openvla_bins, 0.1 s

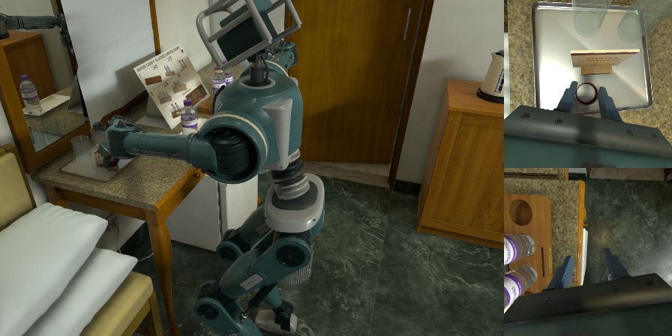R 47 -439 2030, 4 69 72, 100 3 -8, 57. L -525 -22 1541, -40 58 71, 59 -43 68, 39. Base. Camera 1580, 0 -85 -53

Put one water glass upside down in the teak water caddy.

122 132 126 129 125 140 192 128 124 125 128 128 128 80 128 128 128
